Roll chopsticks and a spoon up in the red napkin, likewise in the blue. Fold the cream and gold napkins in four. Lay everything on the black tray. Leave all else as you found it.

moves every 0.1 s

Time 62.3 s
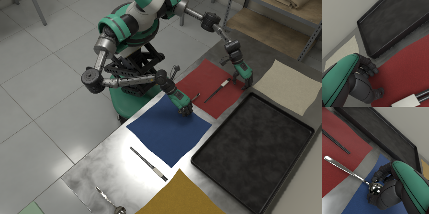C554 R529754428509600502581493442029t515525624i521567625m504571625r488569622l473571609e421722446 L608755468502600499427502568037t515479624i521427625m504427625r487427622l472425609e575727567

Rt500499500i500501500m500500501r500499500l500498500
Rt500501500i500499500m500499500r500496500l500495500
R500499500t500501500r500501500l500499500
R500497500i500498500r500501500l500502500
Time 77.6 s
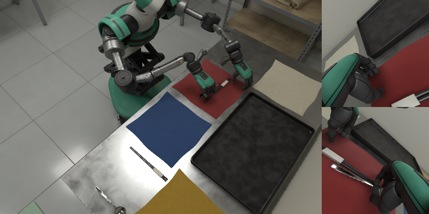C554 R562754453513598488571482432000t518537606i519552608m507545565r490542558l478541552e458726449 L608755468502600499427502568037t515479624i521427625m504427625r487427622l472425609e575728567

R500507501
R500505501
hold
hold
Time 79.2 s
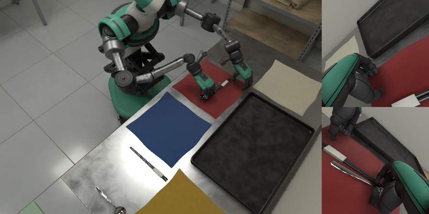C554 R563756453513598488571482432004t517533606i518561608m507544571r490541562l479539557e458727449 L608755468502600499427502568037t515479624i521427625m504427625r487427622l472425609e575728567

Rm500500502r500499505l500500504
Rt500496501i500504500m500500502r500500502l500500502
Rr500500502
Rt500497500m499500502
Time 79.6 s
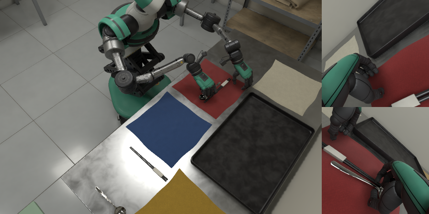C554 R563756453513598488571482432010t517529607i518565608m506544573r490541566l479539559e458727449 L608755468502600499427502568037t515479624i521427625m504427625r487427622l472425609e575728567

hold
R500498500t500497500i499502500m500500501
R500495500
R500491499t499496500i499504499
R500488499i500503500
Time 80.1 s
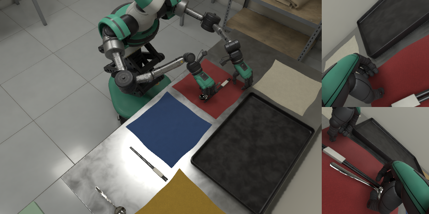C554 R563754453513598488571482432014t517526606i517567608m506544574r490540566l479539559e458727449 L608755468502600499427502568037t515479624i521427625m504427625r487427622l472425609e575728567

R500486499t499496500i499504500e501491499
R500486499t500497500i500503500
R500487496t500496500i500504500
R501489493501500501500t500497500i500503500
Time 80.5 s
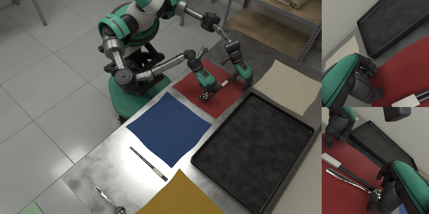C554 R563749453513598488571482432020t517523606i517571608m506544574r490541566l479539559e459724449 L608755468502600499427502568037t515479624i521427625m504427625r487427622l472425609e575727567

R503490489502500502500t499496500i499504500
R504490484503500502500
R505490479503499503500t499496501i499504500
R506491474504499504500t500497501
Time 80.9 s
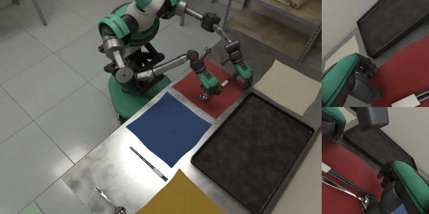C554 R564744446509599492572488432027t516518607i516576608m506544574r490541566l479539559e461721449 L608755468502600499427502568037t515479624i521427625m504427625r487427622l472425609e575727567

R508491471504499505500t499495503i499504503
R508491468504499505500
R506494475504500504500
R503496488502500501500
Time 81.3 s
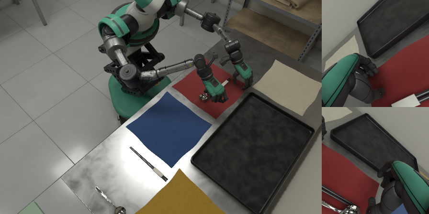C554 R567741433502600499573498432034t515513609i515580611m506544574r490541566l479539559e466717451 L608755468502600499427502568037t515479624i521427625m504427625r487427622l472425609e575727567

hold
R499499500
hold
hold
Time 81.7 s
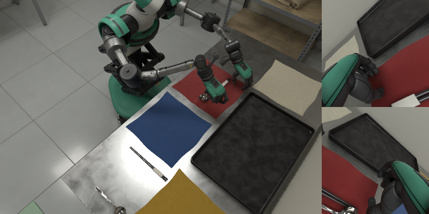C554 R567741433502600499574498432034t515513610i515580611m506544574r490541566l479539559e466717451 L608755468502600499427502568037t515479624i521427625m504427625r487427622l472425609e575727567

hold
Rt501499503i500503504m500500504r500499501
Rt503492510i501511511m499501520r500498512l501498506
Rt500484514i503519513m498522542r499509538l501500526
Rt500479509i504517508m498555544r497545553l497523545
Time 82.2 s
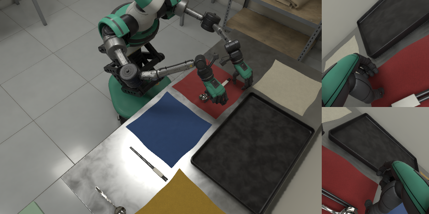C554 R567741433502600499574498432051t517504620i516594622m505547599r490538584l480536569e466717451 L608755468502600499427502568037t515479624i521427625m504427625r487427622l472425609e575727567

Rt501484503i505512502m499553527r498561540l492558537
Rt500492500m500537508r499549515l492561515
Rt499497500m500517500r500523500l496537498
Rt498499500m500508499r500512498l500512495
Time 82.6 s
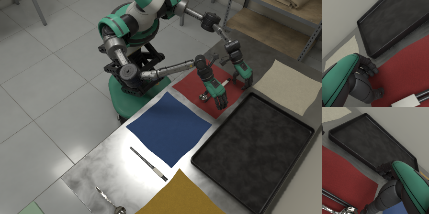C554 R567741433502600499574498432096t516489623i521606624m504603626r488599623l471599605e466717451 L608755468502600499427502568037t515479624i521427625m504427625r487427622l472425609e575727567

Rt499502501i500497501m500500499r500505498l501504498
R501500499t500504501i500498501m500499500
R501500497t500502501m500499500
R501500496t500503501i500498501r500497500l500498501
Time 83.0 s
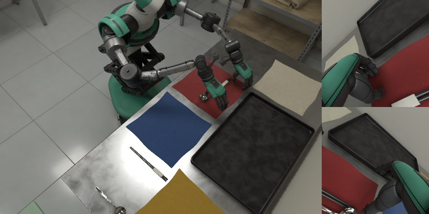C554 R568741432502600499574498432096t515491624i521604625m504605626r487604621l472603603e466717451 L608755468502600499427502568037t515479624i521427625m504427625r487427622l472425609e575727567

R501500496t500507502i500496501m500498500r500494500l500496502
R501501496t500502500i500499500r500497500l500499500
R501501497t500503500i500496500m500495500r500495500l500499500
R501502497i500496500r500496500l500499501
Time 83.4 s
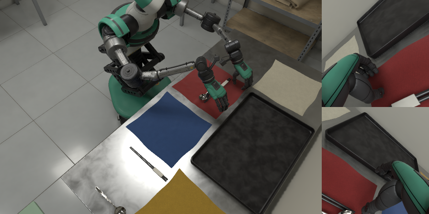C554 R568741430502600499574498432090t515496625i521600626m504602625r488599621l472600604e467717451 L608755468502600499427502568037t515479624i521427625m504427625r487427622l472425609e575727567

R501502497t500503500i500496500m500494500r500494500l500494503
R501502497t500503500i500496500m500495500l500496502
R501503498m500495500r500495500l500493503
R501503498t500503500i500497500m500495500r500496500
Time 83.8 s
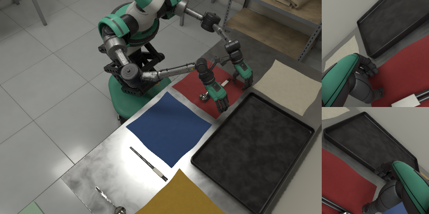C554 R569743429502600499574498432080t515499625i521594626m504595625r488593621l472595607e467718451 L608755468502600499427502568037t515479624i521427625m504427625r487427622l472425609e575727567

R500503498t500505500i500497500m500495500r500494500l501494502
R500503498i500497500m500495500
R500503498t500504500i500495500m500495500r500495500l500495501
R501503499i500497500m500495500l500497500
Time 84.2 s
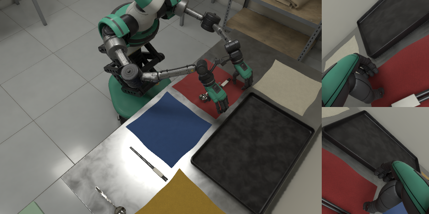C554 R569744428502600499574498432070t515504625i521590626m504589625r488586621l473588609e467718451 L608755468502600499427502568037t515479624i521427625m504427625r487427622l472425609e575727567

R501503499t500504500i500495500m500495500r500495500l500496500
R501503499t500508500m500495500e500498500
R500504499t500509500i501495500m500495500r500495500l500496500
R500505499t500502500m500495500
